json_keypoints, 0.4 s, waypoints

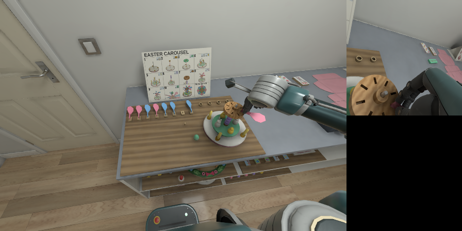R 439 -383 196, 2 -7 -100, 70 -71 6, 0, tips 15 39 125, 23 54 126, 6 54 125, -10 42 57, -22 41 52. Base. Camera 127 -17 619, 61 -9 -78, -15 -99 0
{"arm": {"points": [436.8, -375.0, 316.0, 432.3, -376.0, 195.6, 446.4, -390.1, 196.9], "thumb": [15.1, 38.8, 124.6], "index": [23.1, 53.5, 125.7], "middle": [6.0, 53.9, 125.5], "ring": [-10.4, 42.4, 57.4], "little": [-21.6, 41.2, 52.1]}, "base": [0.0, 0.0, 0.000]}

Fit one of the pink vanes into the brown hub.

{"arm": {"points": [436.0, -374.8, 314.6, 431.6, -375.8, 194.3, 445.6, -390.0, 195.5], "thumb": [16.1, 47.1, 122.5], "index": [22.1, 48.7, 123.9], "middle": [5.5, 49.6, 123.4], "ring": [-10.6, 42.6, 57.1], "little": [-20.8, 40.4, 52.7]}, "base": [-0.2, 0.0, 0.000]}
